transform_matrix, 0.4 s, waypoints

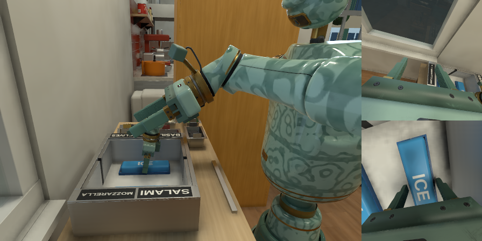R 606 -75 38, 18 4 -98, 18 -98 0, 72. L 509 321 383, 85 17 -50, 20 -98 1, 72. Base. Camera 388 729 541, 9 -94 -34, -99 -10 2
right matrix: 0.967 0.181 0.178 0.606 0.177 -0.984 0.037 -0.075 0.182 -0.005 -0.983 0.038; gripper: 0.072
left matrix: 0.491 0.197 0.849 0.509 0.107 -0.980 0.166 0.321 0.864 0.010 -0.503 0.383; gripper: 0.072
base: 0.000 0.000 0.000

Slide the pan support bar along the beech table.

right matrix: 0.944 0.286 0.166 0.585 0.283 -0.958 0.045 -0.076 0.172 0.004 -0.985 0.091; gripper: 0.070
left matrix: 0.491 0.197 0.849 0.509 0.107 -0.980 0.166 0.320 0.864 0.010 -0.503 0.384
